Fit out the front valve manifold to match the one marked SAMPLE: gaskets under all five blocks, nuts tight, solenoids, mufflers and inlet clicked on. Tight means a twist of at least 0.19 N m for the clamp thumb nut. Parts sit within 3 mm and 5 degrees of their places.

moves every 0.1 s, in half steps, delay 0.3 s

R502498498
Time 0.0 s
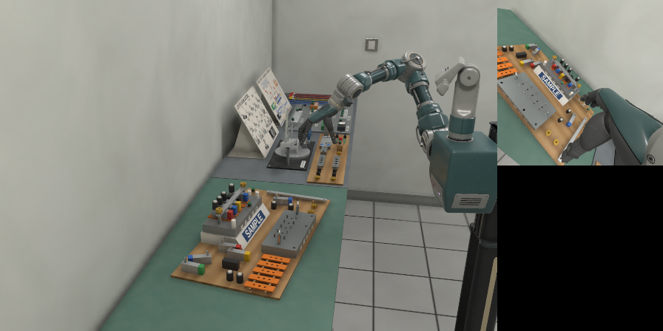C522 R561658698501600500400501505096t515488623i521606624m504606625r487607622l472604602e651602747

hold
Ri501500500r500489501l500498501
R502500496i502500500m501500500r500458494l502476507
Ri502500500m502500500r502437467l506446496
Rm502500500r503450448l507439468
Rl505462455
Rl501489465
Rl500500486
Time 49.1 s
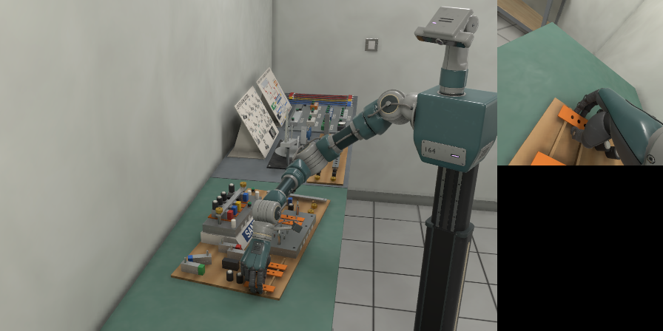C522 R505729581499600499465499406025t515527624i524567625m506567625r490540565l479539559e552666675

R505442511500500500500i500497499r500500497l500500498e496486520
R510444521l500500498e505494527
R516450538e514498538
R520458556r500501499l500501499e520494554
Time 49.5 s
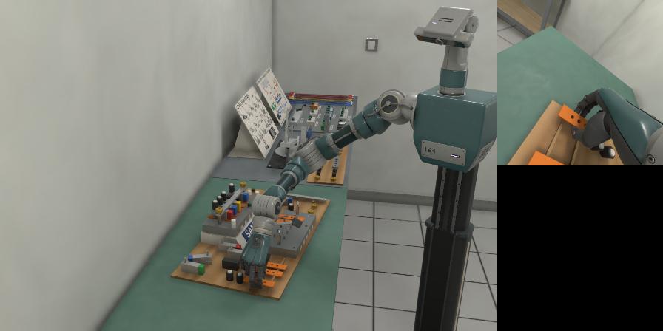C522 R505724581499600499465499406023t515528624i523567625m506566625r490540561l479540555e551664676

R524468575e524482571
R529474590e527466585
R532476598500500498500i500498500r499501499e528452592
R534478598e543464587
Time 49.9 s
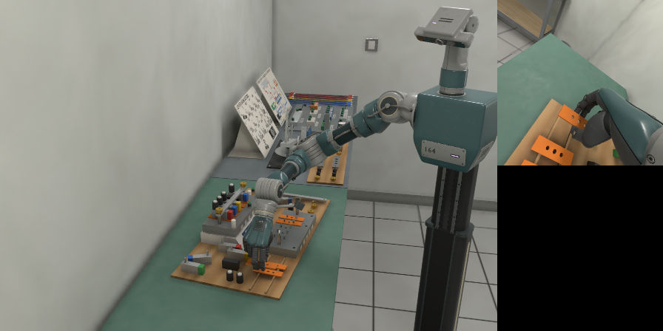C522 R507714587499600499465499406023t515528624i523566625m506566625r490540559l479540553e553662685

R534478596e564492575
R536478598e573494570
R535478600e577488569
R531480600
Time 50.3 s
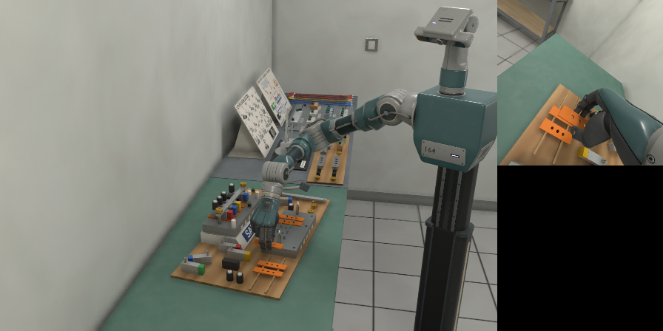C522 R513708609499600499465498406023t515528624i524566625m506566625r490542558l478541553e561654705

R532486596500500498500
R529492588
R526502575
R522516561
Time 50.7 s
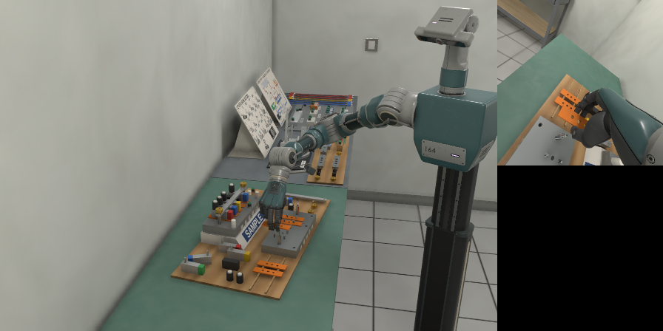C522 R520703631499600499465498406023t515528624i524566625m506566625r490542558l478541553e578653719

R517528546
R511540531
R508550519
R505552509
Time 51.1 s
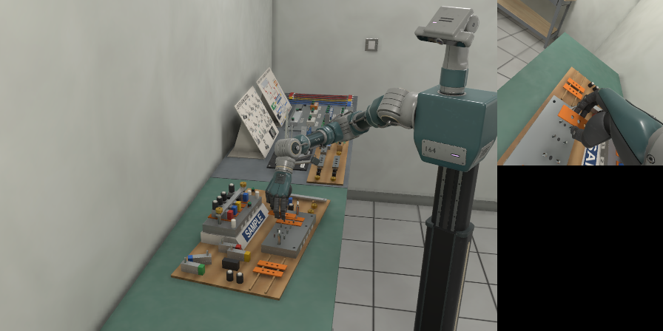C522 R525703648499600499465498406023t515528624i524566625m506566625r490542558l478541553e593654725

R504544500
R502530498
R500514498
hold
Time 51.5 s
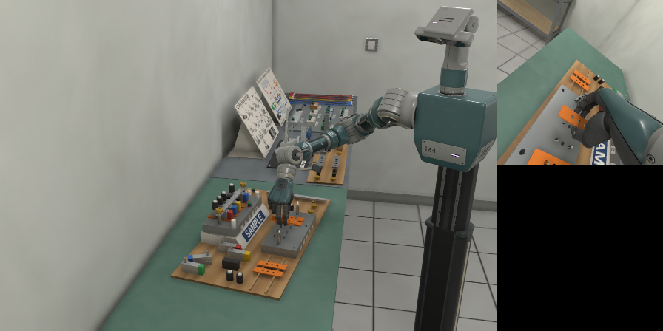C522 R527713653499600499465499406023t515528624i524566625m506566625r490542558l478541553e598657725

R502498498
hold
hold
hold
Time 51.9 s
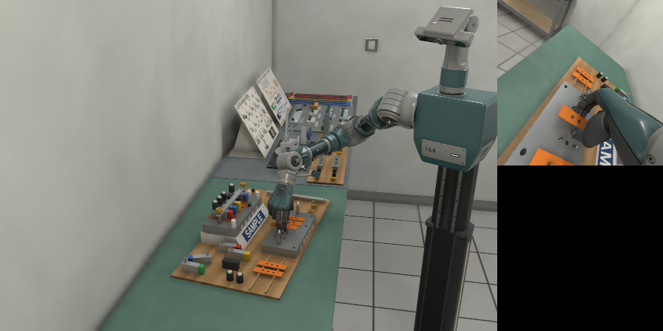C522 R527718653499600499465499406023t515528624i524566625m506566625r490542558l478541553e598658724

R500500496
Re494496501
hold
hold
hold
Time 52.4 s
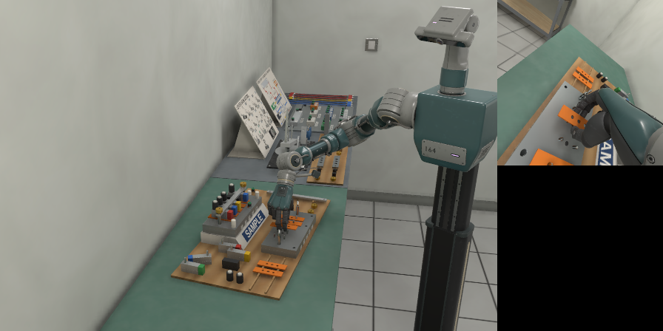C522 R527717652499600499465499406023t515528624i524566625m506566625r490542558l478541553e598658724

R502500498t499505499l500500499
hold
hold
hold
R498504502
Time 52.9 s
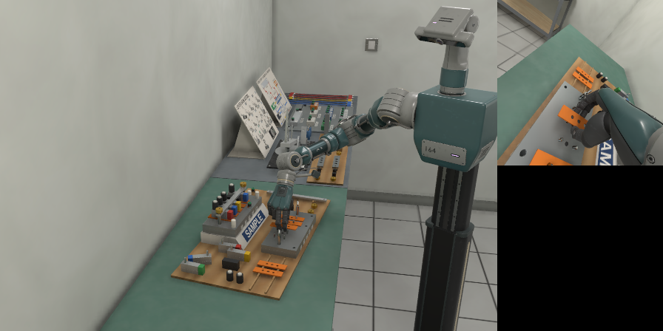C522 R527717652499600499465499406023t515528624i524566625m506566625r490542558l478541553e598658724

R498508504498498500500
R498510502
R500512500
R502512498
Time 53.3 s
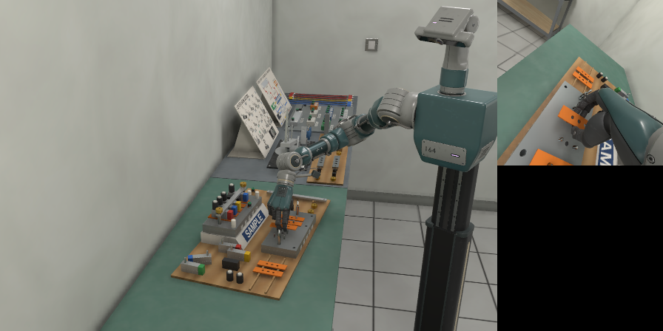C522 R527718652499600499465499406023t514528624i524566625m506566625r490542557l478541552e598658724

R502510498
R502508498
R502510498
R502510498
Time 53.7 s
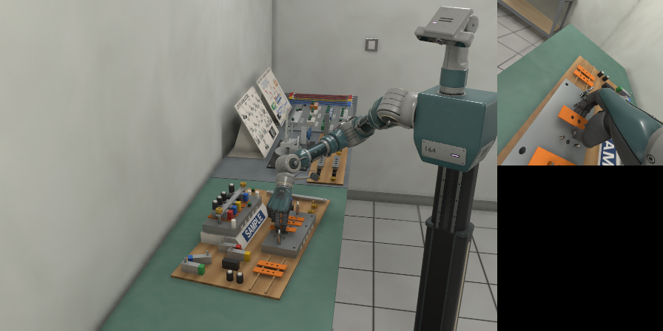C522 R526721653500600498466498406023t514528624i524566625m506566625r490542557l478541552e598659724

R502508498
R502508500t501506499
hold
hold
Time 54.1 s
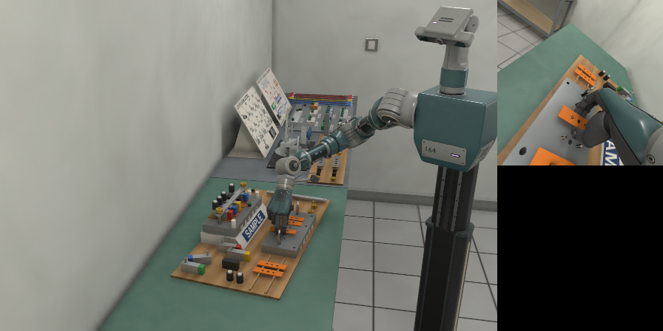C522 R526722653499600498465498406023t514528624i524566625m506566625r490542557l478541552e598660723

R502504498
R502502498t501504499m500498500
Rt500501500i500499500m500499500
R502500498t500499500i500501500m500501500
Rt500499500i500502500m500502500
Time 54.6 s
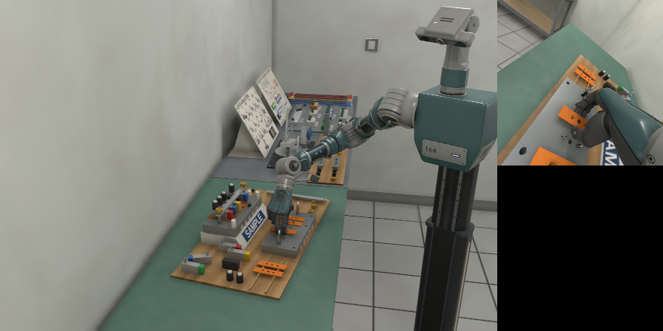C522 R526722653499600498465498406023t514528624i524566625m506566625r490542557l478541552e598660723

Rt500498500i500502500m500502500
Ri500502500m500502500
R502496500
R502474500
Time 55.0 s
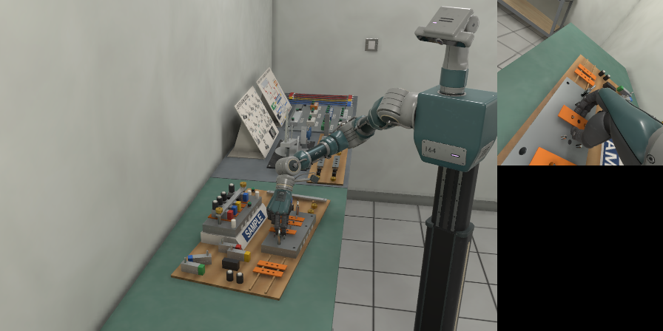C522 R526722653499600498465498406025t515527624i524567625m506568625r490542557l478541552e598660723

R500446498t500499500i500501500r500500502l500500502
R500418498t500498500r500498503l500499504
R500400498r500499506l500499503e499484510
R500400498l501498503e498500500
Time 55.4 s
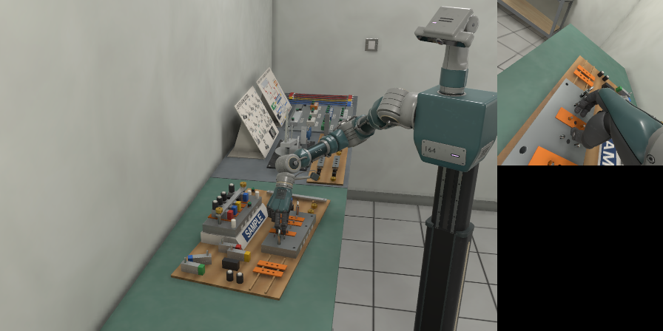C522 R526719653499600498465498406028t514526624i524569625m506569625r490542558l478541552e598659724

R498412498m500501500r500500504l501499504
R498432498
R500452498r500500502
R502476498
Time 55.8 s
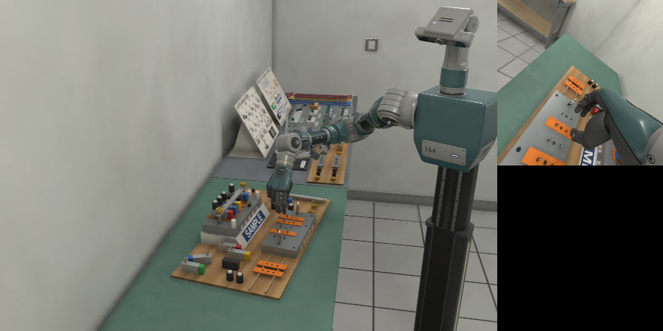C522 R526698653499600498466498406030t514524624i524570625m506569625r490541563l478539556e598656726

hold
hold
hold
R500498496
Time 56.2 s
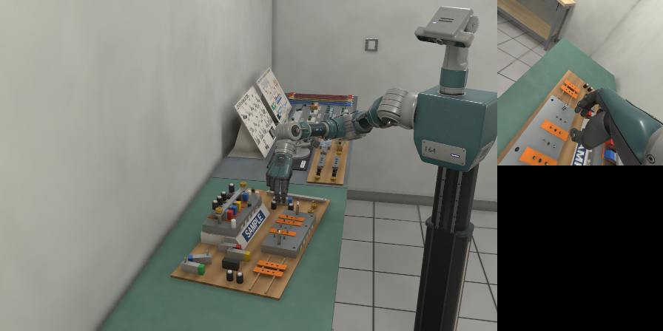C522 R526690653500600498466498406031t514524624i524570625m506570625r490541566l478539559e596654726

R501498490498500502500
R504496480492500501500
R506494466484498500500e500506496
R505490454478498500500e496504496
R504484442472498501500e495508493
R505478432466500500500e495514491
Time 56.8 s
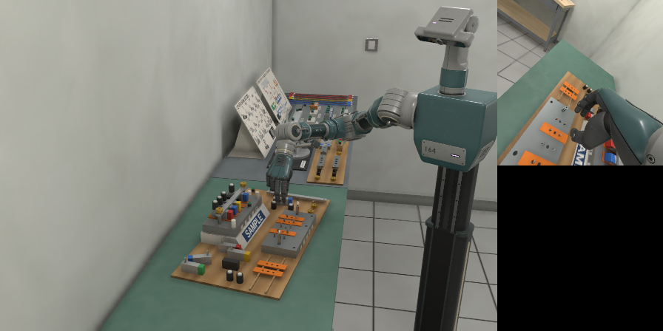C522 R526690652499600497466497406031t514524624i524570625m506570625r490541566l478539559e596655726

R508472424460500500500e495518489
R507464418456502499500e495520487
R505456416450506497500e496522483
R503450418447510492500e496522483
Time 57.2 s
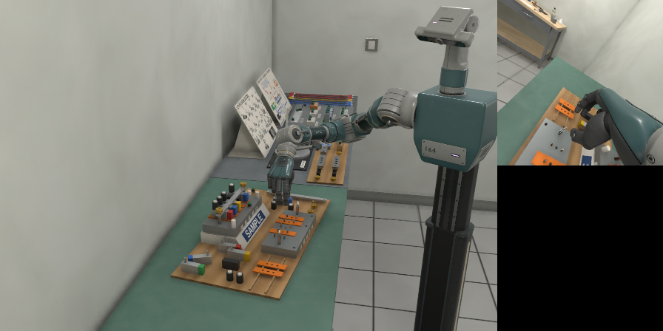C522 R527686639499597475467477409031t514524624i524570625m506570625r490541566l478539559e595656725

R496444421445514490500e494524481
R490438426443518486500e492528477
R485438434444524482500e493530475
R478446443444528476500e493530475
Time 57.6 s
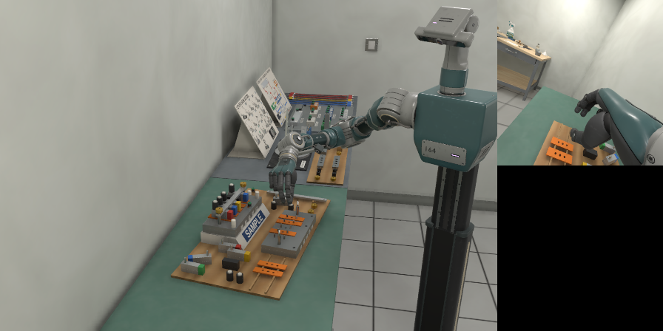C522 R528676620501582443463447424031t514524624i524570625m506570625r490541566l478539559e594660722

R471456455449532470500e493530473
R462470464454536465500e491532469
R459488469460538457500
R459512473469538452500
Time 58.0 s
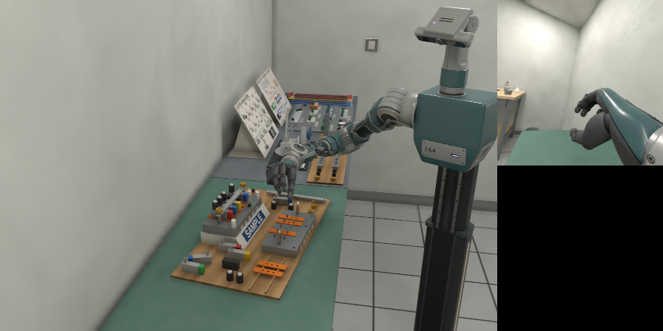C522 R524662605498552414444429458031t514524624i524570625m506570625r490541566l478539559e591665717

R462532478479538451500e490528467
R468552482491538451500e490528465
R473566485503538452500e488526464
R479572488513536457500e486524462
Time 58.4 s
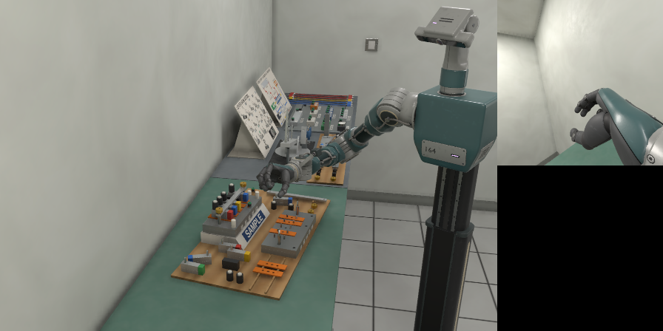C522 R514659598485527405417444497031t514524624i524570625m506570625r490541566l478539559e588670711

R487574493522532464500e484522460
R490568499533528469500e484522460
R491558507541526476500e485522456
R493548513544522481500e483522454
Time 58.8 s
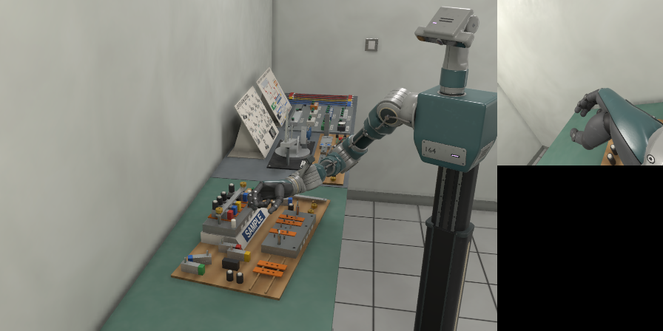C522 R507673595470534411406476522031t514524624i524570625m506570625r490541566l478539559e586677703

R496538518546518483500e485520452
R500528522548514483500e485518450
R503522525548512483500e485516448
R508516523546510483500e485516448
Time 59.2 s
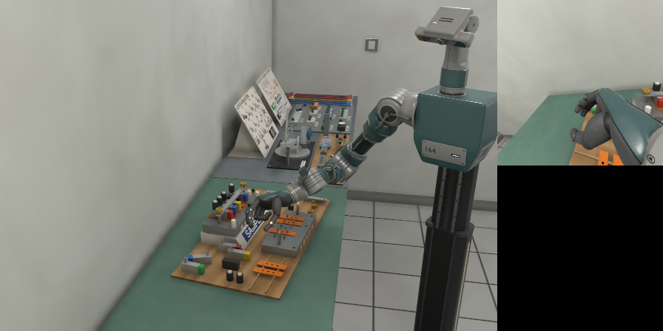C522 R504688597464563431408486535031t514524624i524570625m506570625r490541566l478539559e583682693

R512510521542508482500e485512450
R518504520538504480500e487510454
R522502518534502480500e489508457
R525500515528502481500e488506460
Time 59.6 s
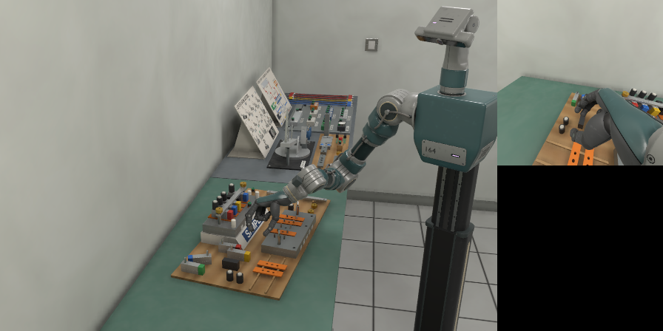C522 R505694603469586460409485539031t514524624i524570625m506570625r490541566l478539559e580686682

R525498511524500480500e488504464
R523496509522498482500e490502467
R521496506518498484500e493500471
R520496504513498487500e492498477
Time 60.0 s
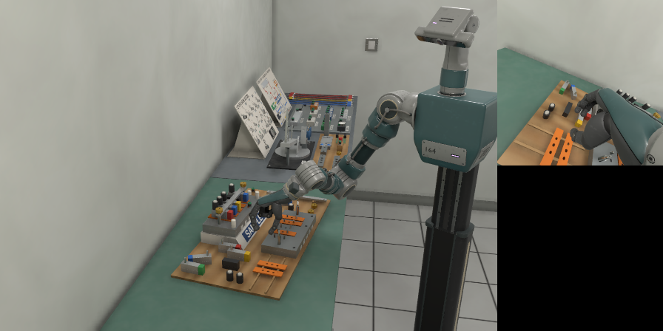C522 R509696608482597484408489538031t514524624i524570625m506570625r490541566l478539559e578688672

R518494504511500489500e494500483
R514496503509500493500e495500487
hold
R504498500
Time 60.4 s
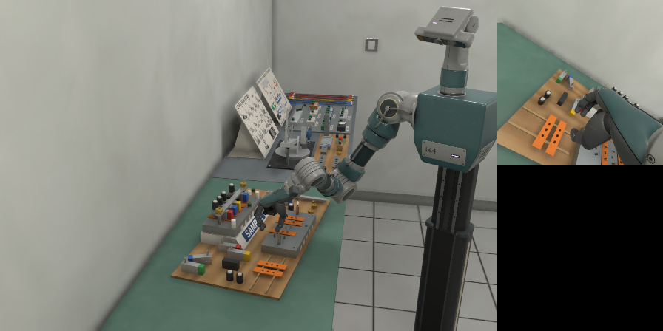C522 R514695610495600497406496535031t514524624i524570625m506570625r490541566l478539559e576688666

hold
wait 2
R502498500500500498500
R504504500t501495500i500504500m500504500
R504524500t501490500i500510500m500509500
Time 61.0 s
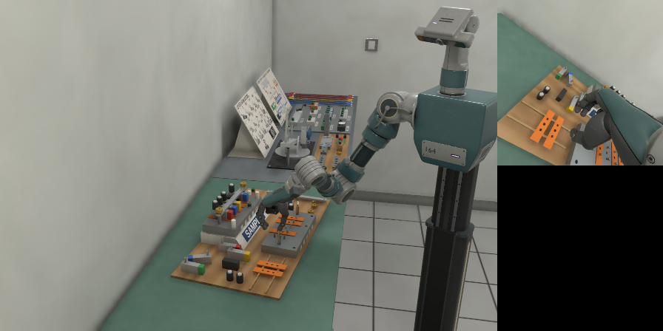C522 R516695611498600501406498535031t514524624i524570625m506570625r490541566l478539559e576688665

R504550498t500485500i500515500m500514500
R502576498t500483500i500517500m500516500
R504592500t500482500i500517500m500517500
R504590500t500482500i500517500m500517500
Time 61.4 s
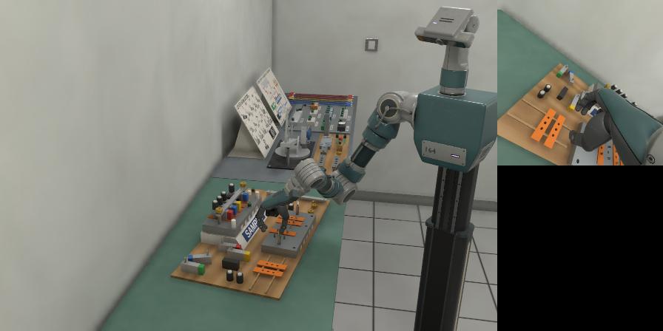C522 R516699611499600501406499535044t515517624i524577625m506577625r490541566l478539559e577689665

R504578500t500484499i500514499m500516500e523506515
R504558498i500509499
R502540500
R502518500
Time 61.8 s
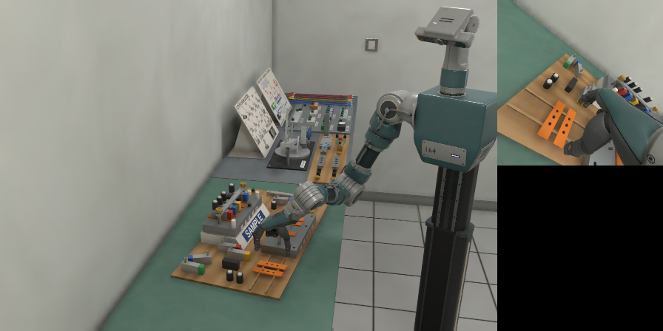C522 R516717610499600501406499535090t515494624i524600626m506599625r490541566l478539559e584692668

R504504500500498500500
hold
R502498500
hold
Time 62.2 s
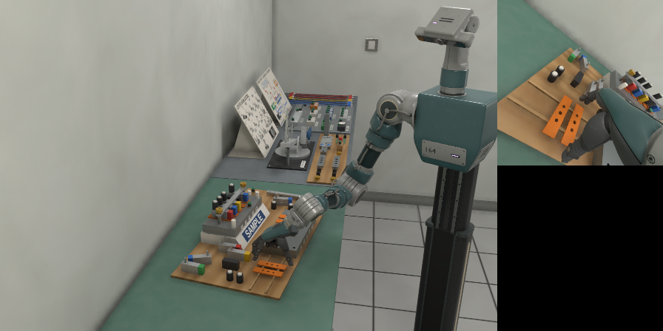C522 R516725610499600501406499535096t515488623i524604625m506606625r490541566l478539559e586692669

hold
hold
R502496502
hold
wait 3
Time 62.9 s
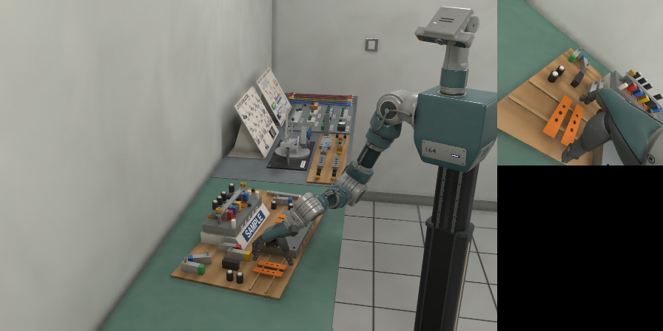C522 R515725610499600501406499534096t515488623i524604625m506606625r490541566l478539559e586692669

R504500500
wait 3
R502512502500502502500
R502524504
R502524502500502502500
R502518500
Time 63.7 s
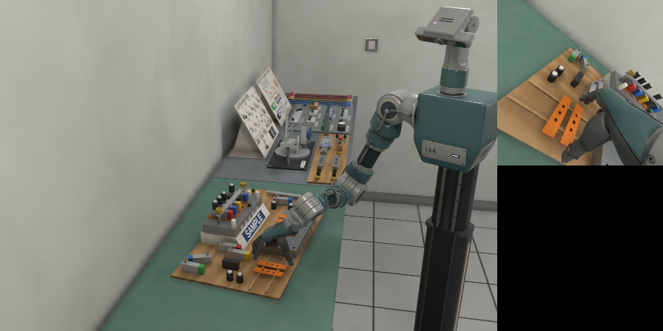C522 R516725611499600501406499534096t515488623i524604625m506606625r490541566l478539559e586692670

R502510500
hold
hold
Rt500502501i500497501m500497500
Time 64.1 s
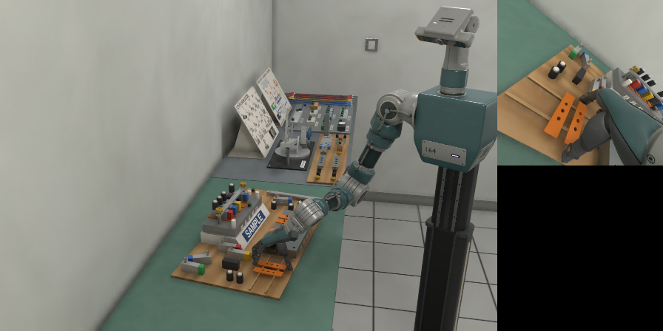C522 R515730611498600501407498536096t515488623i524604625m506606625r490541566l478539559e588693670

Rt500504501i500495500m500495500
Rt500504501i500496500m500495500
Ri500502499m500499500
Rt500508502i500502499m500498500r500500499l501500499
Rt501510503i500501500r500500497l501500497
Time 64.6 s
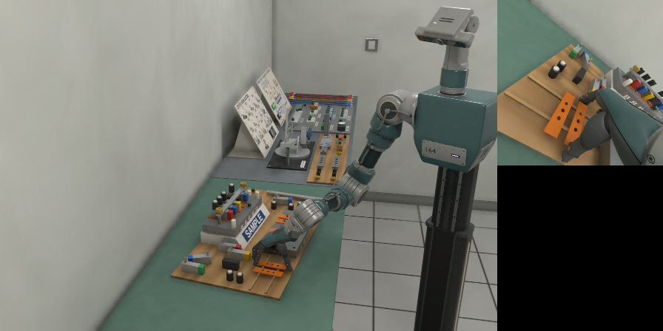C522 R515730611498600501407498536096t515489623i524601626m506603625r490541566l478539559e588693670

R502496500m500497501
R502480500t501507502i500498500r500500497l501500497
R502460500t500505501i500496501m500497500r500500497l500500498
R504446500l500500498
R504442504t499505501i500495501m500497500r500500497l500501498
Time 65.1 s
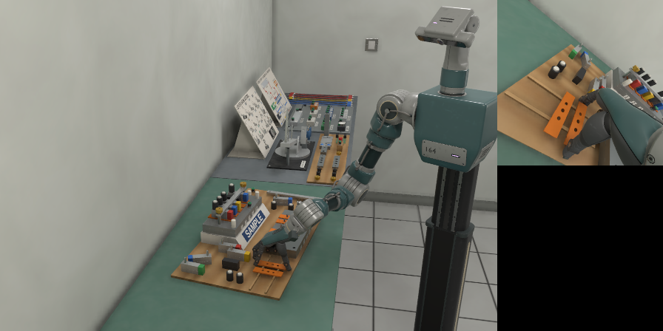C522 R515730611498600501407498536093t515493625i524601626m506601625r490540563l479539557e588693670

R506442515e483492510
R507444525e486490521
R512452536t500507501m500497500r500501498l500501499e495490528
R517460546e504492537
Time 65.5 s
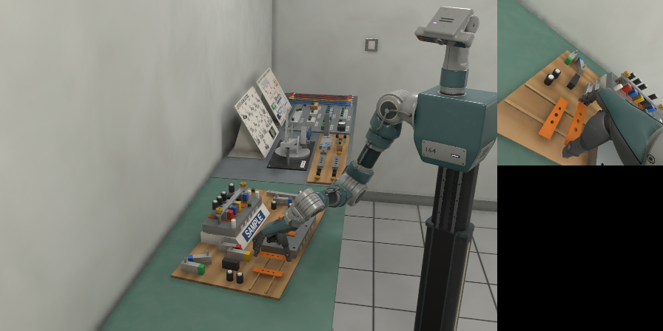C522 R515721611498600501407498536092t515493625i524600626m506600625r490540561l479539554e586692669

R520470558e515492550
R523480571e526488561
R525488583e538484573
R528494594e551480582
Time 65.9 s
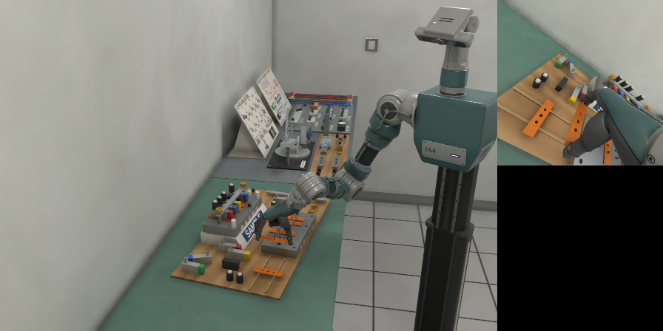C522 R518709619498600501407498536091t514493624i524599626m506599625r490541558l478541553e585690676

R531500602e565476586
R533502602498500500500e574470582
R530508594
R525516581
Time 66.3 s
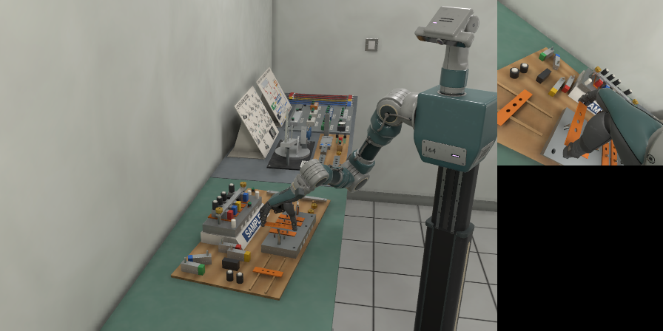C522 R522706634498600501406498535091t515493624i524599626m506599625r490541558l478541552e593687691

R520530558502500500500t501506502i499496501r500501499
R514540536
R506542517
R502538504
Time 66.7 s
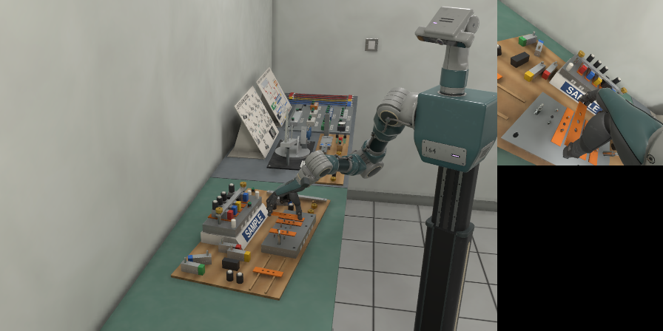C522 R528708657498600500406498535091t514493624i524599626m506599625r490541558l478541552e610681706

R500522498
hold
R502500498
hold
